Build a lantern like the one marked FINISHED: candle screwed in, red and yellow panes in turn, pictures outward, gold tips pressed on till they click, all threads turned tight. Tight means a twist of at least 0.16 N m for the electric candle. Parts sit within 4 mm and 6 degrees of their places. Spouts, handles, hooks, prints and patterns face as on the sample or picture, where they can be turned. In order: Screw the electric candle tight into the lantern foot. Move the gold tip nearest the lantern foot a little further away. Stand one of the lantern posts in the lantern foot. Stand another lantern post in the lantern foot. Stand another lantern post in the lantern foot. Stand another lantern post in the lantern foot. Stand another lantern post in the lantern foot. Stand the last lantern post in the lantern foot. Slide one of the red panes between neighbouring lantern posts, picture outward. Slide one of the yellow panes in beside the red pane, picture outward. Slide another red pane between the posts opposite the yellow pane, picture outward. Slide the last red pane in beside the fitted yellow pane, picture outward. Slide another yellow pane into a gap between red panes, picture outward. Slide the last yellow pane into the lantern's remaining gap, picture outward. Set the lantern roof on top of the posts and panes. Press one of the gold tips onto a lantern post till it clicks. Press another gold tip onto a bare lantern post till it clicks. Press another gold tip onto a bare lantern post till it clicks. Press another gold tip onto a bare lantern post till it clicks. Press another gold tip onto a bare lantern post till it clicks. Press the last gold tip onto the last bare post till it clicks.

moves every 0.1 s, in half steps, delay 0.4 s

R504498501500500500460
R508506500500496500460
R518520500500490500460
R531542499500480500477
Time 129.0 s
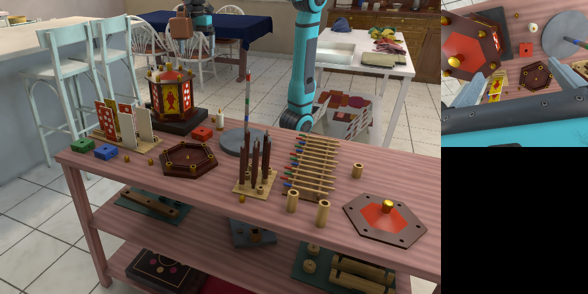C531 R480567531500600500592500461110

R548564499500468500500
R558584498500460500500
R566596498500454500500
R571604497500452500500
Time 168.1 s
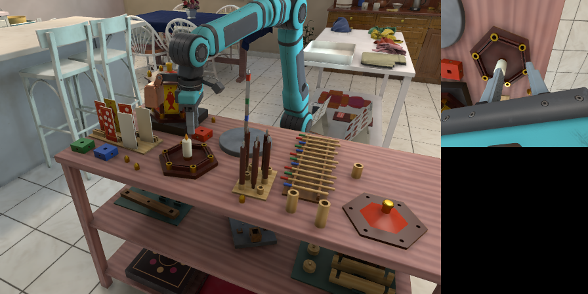C531 R481605455500600500484500401040

R619464492500524500500
R596490495500520500500
R567514496498514500500
R537520499
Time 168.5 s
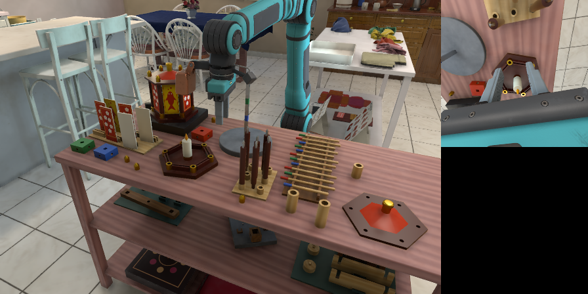C531 R505595454500600500466500406040

R516514500500504498500
R506502501
hold
hold
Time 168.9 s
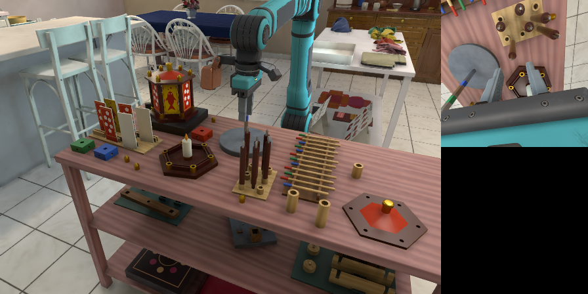C531 R520594453499600500455500410040

hold
R500516502
R500534502
R500556500
R502568500
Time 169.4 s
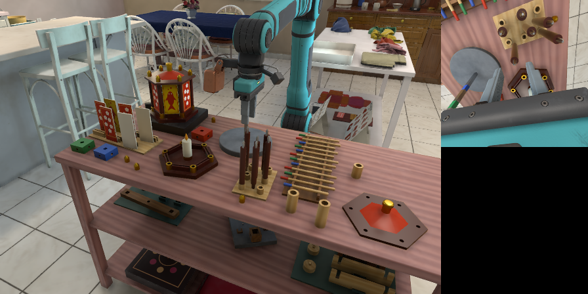C531 R522595452500600500454500411040

R502574500
R501574502
R501564502
R501550502
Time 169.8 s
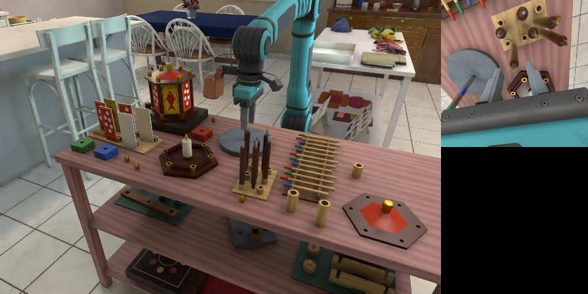C531 R522600452500600500454501411040

R501528502
R500512500
hold
hold
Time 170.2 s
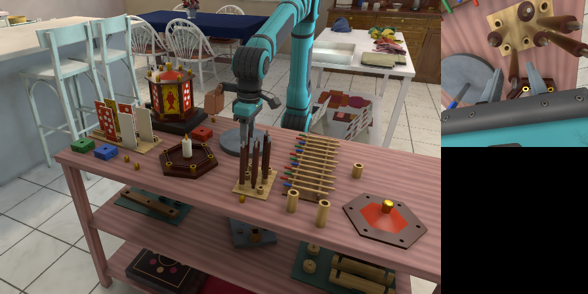C531 R522614452500600501454501411040

hold
hold
R501496502498500500460
hold
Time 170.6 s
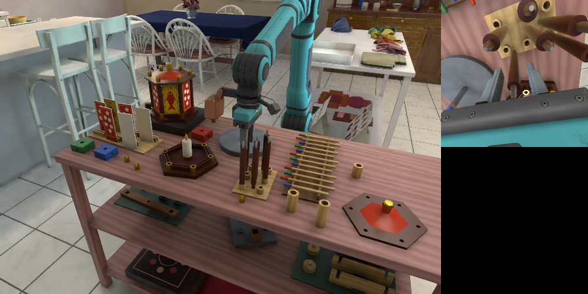C531 R521616452500600500454501411040

hold
R501498502
R501486502
R501466502
R496440501500498502500
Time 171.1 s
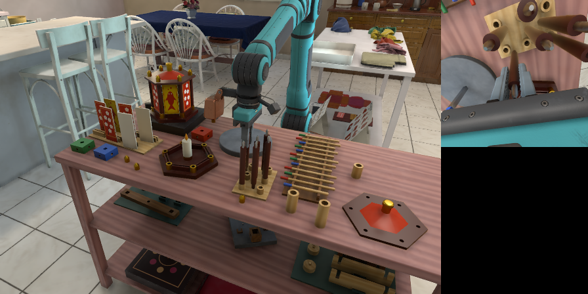C531 R522616452500600500454500411016

R486418499500496502500
R463412493500486500500
R433424488500474500500
R405446485500462500500
